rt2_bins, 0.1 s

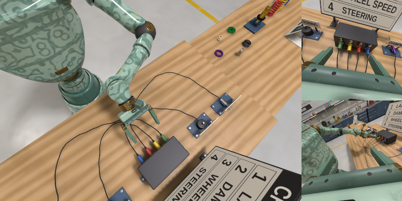R 380 -261 332, 6 97 -25, 98 -9 -15, 110. L 619 157 118, 82 5 -57, 6 -100 0, 110. Base. Camera 709 83 724, -28 26 -92, 60 80 4

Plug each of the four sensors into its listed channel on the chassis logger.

0 128 128 128 128 128 128 0 118 126 133 128 128 128 0 128 128 128
